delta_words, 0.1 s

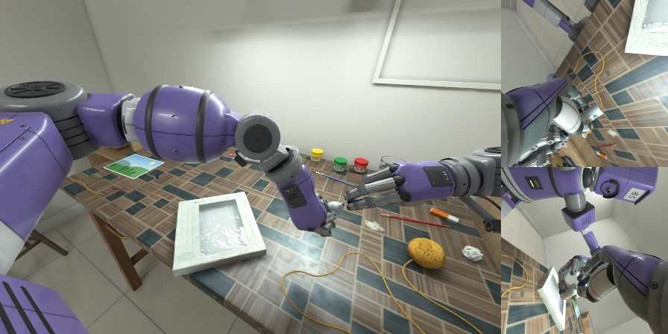R 196 236 281, -69 62 38, -72 -52 -46, 9, tips 15 34 124, 24 57 125, 6 58 125, -10 43 56. L 151 278 302, 73 51 45, -7 -60 80, 17, tips 15 -30 125, 23 -62 125, 6 -61 124, -10 -43 56. Camera 1155, 0 50 87, 100 0 0

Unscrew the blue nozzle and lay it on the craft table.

R right 9 up 6 near 3 tipnear 1 cw 1 close 9t501511496i499494498m500494498r500499500 L left 5 down 3 away 2 ccw 1 close 15t503471489i499511496m500516492r500500500
